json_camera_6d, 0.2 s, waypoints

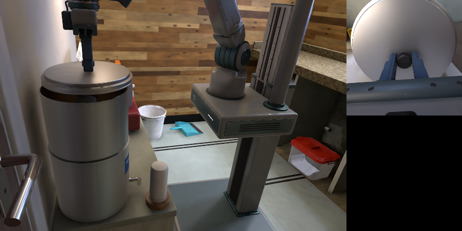R -199 -120 571, -8 90 43, 29 43 -85, 27. Camera 1252, 7 -90 -44
{"arm": {"position": [-0.199, -0.120, 0.571], "rotation": [0.954, -0.058, 0.295, 0.290, 0.431, -0.854], "gripper": 0.027}}

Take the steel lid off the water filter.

{"arm": {"position": [-0.180, -0.153, 0.601], "rotation": [0.954, -0.058, 0.294, 0.290, 0.431, -0.854], "gripper": 0.000}}
